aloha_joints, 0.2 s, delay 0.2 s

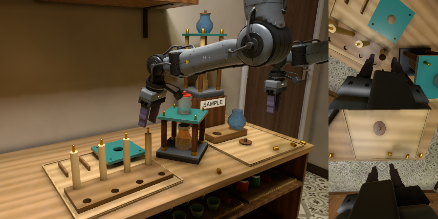R joints -30 7 -8 110 -13 -80 13, 240 -210 1001, 0 0 -100, 18 -98 0, 36. L joints -14 -5 6 97 20 -67 -1, 383 306 997, 23 10 -97, 42 -91 0, 50. Torso joints 768. Base. Camera -410 743 1292, 81 -52 -27, -54 -84 1
[-0.241, -0.082, 0.100, 1.695, 0.343, -1.175, -0.023, 0.53, -0.520, 0.129, -0.136, 1.928, -0.222, -1.390, 0.225, 0.38, 0.768, 0.000, 0.000, 0.000]

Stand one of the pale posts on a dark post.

[-0.216, -0.108, 0.142, 1.581, 0.293, -1.081, -0.013, 0.53, -0.520, 0.129, -0.136, 1.929, -0.222, -1.390, 0.224, 0.38, 0.768, 0.000, 0.000, 0.000]
